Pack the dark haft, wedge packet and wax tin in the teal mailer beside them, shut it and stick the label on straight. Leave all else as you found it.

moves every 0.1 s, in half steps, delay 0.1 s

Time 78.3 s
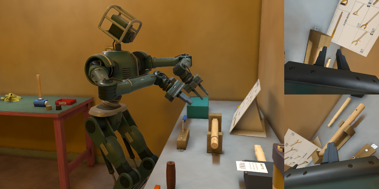C512 R559583570575560473439547436000e458555540 L590584616567574495573433489029e573537691

B504487489
B503492493
B502496497
B502497497
B505493493
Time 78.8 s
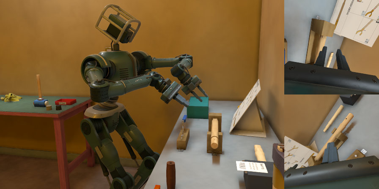C512 R554583560574560470437547438000e452555533 L586584605567574493573433486029e572537680

B510488487
B516482481
B520476476
B523471471
B525468468
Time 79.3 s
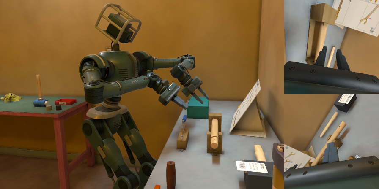C512 R549583546572560466434547442000e446555524 L584584589567574489572433483029e574537665

B527466465
B529464463
B530463461
B530462461
B530462462
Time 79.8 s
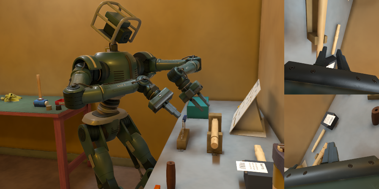C512 R534583511567560457427547451000e429555503 L574584549565574480569433473029e574537625

B529464463
B527466465
B525469468
B522473472
B518478477
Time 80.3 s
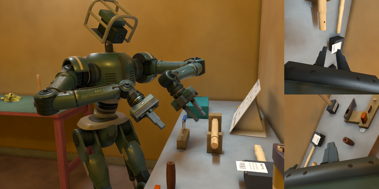C512 R514583478561560449421547461000e409555484 L559584510561574472565433464029e570537586

B514483482
B510488488
B505494493
hold
hold
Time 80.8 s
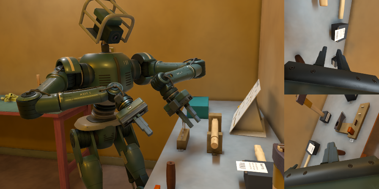C512 R504583463558560445419547466000e400555476 L550584493560574468562433460029e566537568

hold
hold
hold
hold
L516514497497496490500
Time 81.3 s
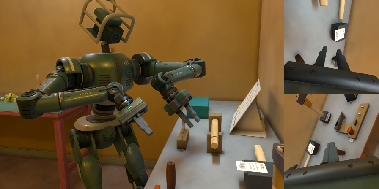C512 R504583464558560445419547466000e400555476 L551584494560574468562433460029e566537568

L534530494492490482500
L554548485483490474500
L566558477476490470500
L568562464473488469500
L562558449476486472500
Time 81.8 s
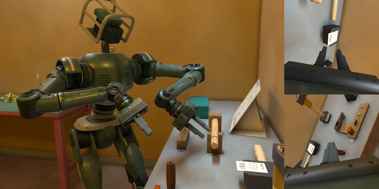C512 R504583464558560445419547466000e400555476 L563594490576555465550417475029e565543567

L550552438486480475500
L539546437494476481500e424544438
L530536455498482488500e438532455
L526528477498492494500e466522479
L518518490
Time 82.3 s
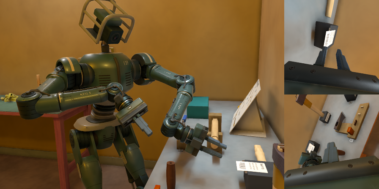C512 R504583464558560445419547466000e400555476 L575606477589538475536407490029e551555555

hold
hold
L500498500
hold
hold
hold
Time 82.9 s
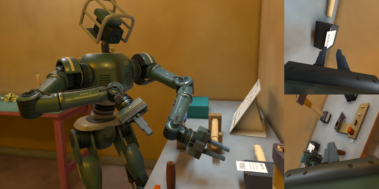C512 R504583464558560445419547466000e400555476 L576608476589537475536407490029e549557555

L500498500
hold
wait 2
L508514500497500490500
L516528499493500479497
L524536497494500475500
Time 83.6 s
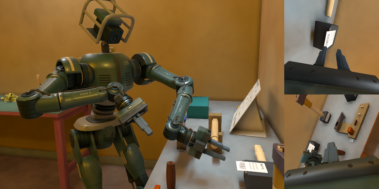C512 R504583464558560445419547466000e400555476 L577609476590535475534406491029e548557554

L527534494494500475494
L529524493495500483500
L529516493
L529506493499502498500
L525506492
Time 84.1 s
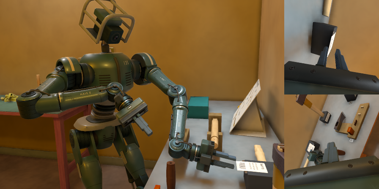C512 R504583464558560445419547466000e400555476 L584616475595518474517402496022e540567553

L513504496
L504502499500500500497
L500498500500500500497
L500500500500500500481
hold
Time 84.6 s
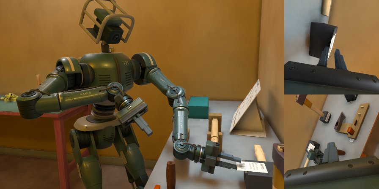C512 R504583464558560445419547466000e400555476 L588617474595517473516401495019e539568553

hold
hold
hold
hold
L494480502
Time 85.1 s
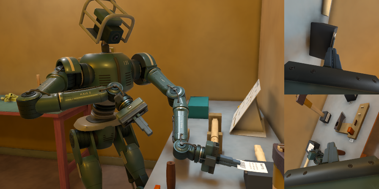C512 R504583464558560445419547466000e400555476 L588617474595517473516401495000e539568553

L487456504
L479434507
L475420508500502500500e545438511
L471426513501514502500e557430522
L463436522501528504500
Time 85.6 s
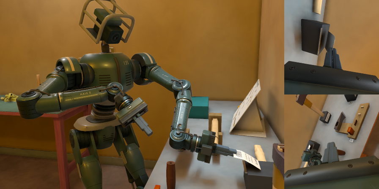C512 R504583464558560445419547466000e400555476 L583604475594517472517402495000e547559554

L451446532501536504500
L439452534504536505500
L421456529506528506500
L409460524506516506500e505466503
L404460520508514506500e493470490
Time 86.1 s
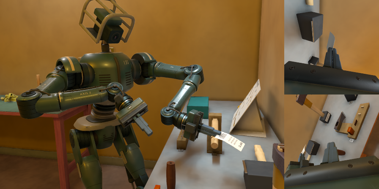C512 R504583464558560445419547466000e400555476 L569590482582523448519403488000e563543565

Re500502500 L407462517508516506500e491472490
L426470513506514505500e491478490
L448480508505510503500
L474490504503506501500
L492496500
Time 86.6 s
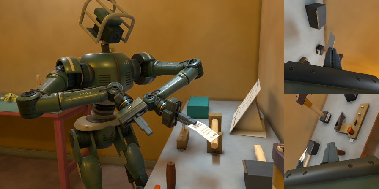C512 R504583464558560445419547466000e400555476 L547581486574530440521405479000e561537563

hold
hold
hold
B498503504
B494508511
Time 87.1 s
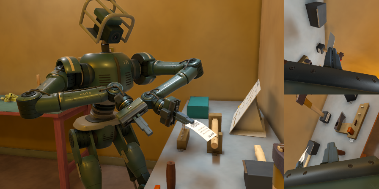C512 R504583464558560445419547466000e400555476 L546580486573530439521405479000e561536563

B489514520
B484519528
B479524535
B476528541
B474531545
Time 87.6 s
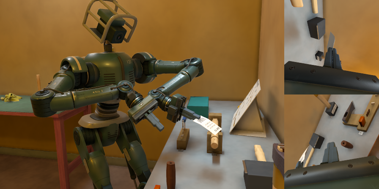C512 R517583478562560450422547459000e412555483 L558580504578530445523405481000e566537582

B471533549
B470534551
B470535552
B470534551
B472532549
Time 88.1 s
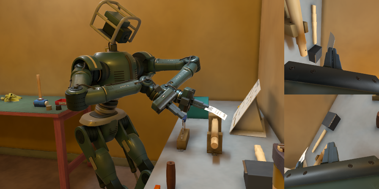C512 R542583516570560462430547446000e438555500 L577580548587530460526405485000e571537626

B474530545
B477527540
B480523534
B485518527
B490512518
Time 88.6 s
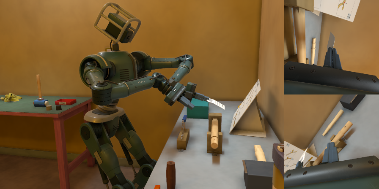C512 R558583552575560473440547435000e458555520 L588580589592530475528405490000e569536665

B495507510
B498503504
B499504505
B498509510
B497515517
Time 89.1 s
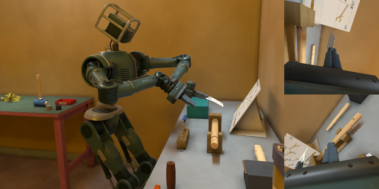C512 R561583560576560477443547433000e463555525 L589580599593530479528405491000e568536675

B496520523
B495524528
B493528532
B492531535
B492534538
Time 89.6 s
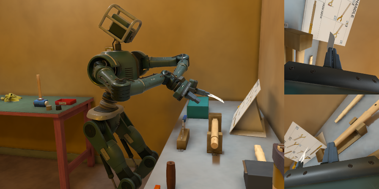C512 R572583581578560484449547428000e477555537 L597580622595530487529405493000e568537695

B492535541
B491536542
B490538544
B491538543
B491536541
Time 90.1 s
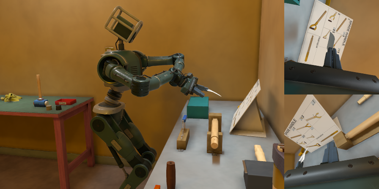C512 R586583619580560496460547421000e499555561 L604580664595530501530405498000e565537731

B492534540
B492532538
B493529534
B494526530
B495521525
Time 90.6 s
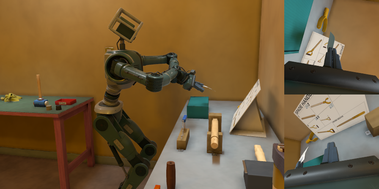C512 R594583657580560507472547416000e516555586 L605580703594530515530405502000e557536765

B496517520
B497513514
B499507508
hold
hold
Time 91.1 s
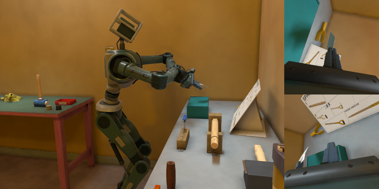C512 R596583674579560512478547414000e523555599 L604580722593530521530405505000e551536779

hold
hold
R503508510516506510500 L497510509499514503500
R508518518531512520500 L493520517498528507500
R511524530540518527500 L488526527499538509500
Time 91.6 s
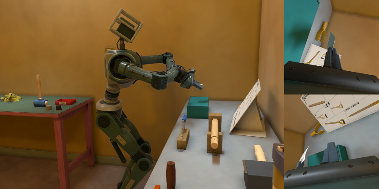C512 R596584674578562514475550417000e523555599 L604581722594530518530405503000e551536781

R511526534546520532500 L486532528499544509500
R513528534551524536500 L483538526496546508500e459494597
R513528534549524537500 L484542524495542506500
R511528536546526538500 L488544514499526504500
R511528534544526541500 L494542506501510502500
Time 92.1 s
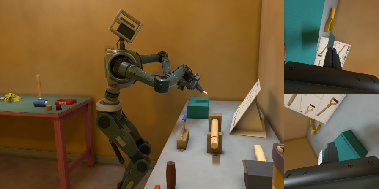C512 R599591683561574528444566450000e526561605 L600590729591537482536407493000e542535805

R513526534541528544500 L500526500
R512526532537528545500
R511526534535528546500
R510528532534530548500
R508528533530530549500
